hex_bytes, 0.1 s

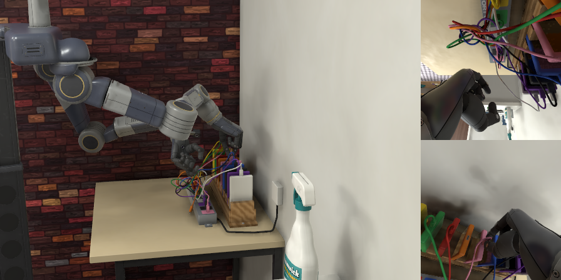R 68 548 1864, 2 100 8, 100 -2 2, 0, tips 14 38 124, 16 55 126, 7 44 67, -10 42 59, -22 41 54. L -37 549 1749, 62 1 -78, 32 -92 24, 10, tips 17 -29 106, 17 -65 108, 6 -43 74, -10 -41 65, -22 -39 59. Base. Camera 739, 0 26 97, 100 1 0

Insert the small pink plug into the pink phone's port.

800800800800800800DB88057E78068098227FE8008058168008008007F680580E800800800800800800E64800800800800800800800800800800800800800800800800800800
